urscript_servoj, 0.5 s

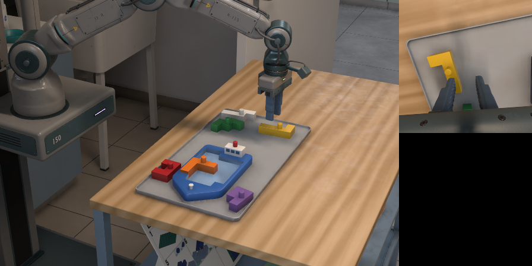R joints -24 54 -4 60 3 66 25, 675 254 85, 0 0 -100, -8 -100 0, 32. Torso joints 497. Base. Camera 1289 -1291 885, -43 78 -46, 88 48 0
servoj([-0.4243, 0.9502, -0.0691, 1.0453, 0.0600, 1.1501, 0.4378])
rq_move(182)
set_torso([0.497])
set_base([0.000, 0.000, 0.0000])

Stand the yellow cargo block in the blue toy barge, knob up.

servoj([-0.4650, 1.0306, -0.0994, 0.9015, 0.0981, 1.2117, 0.6409])
set_base([0.000, 0.000, -0.0001])
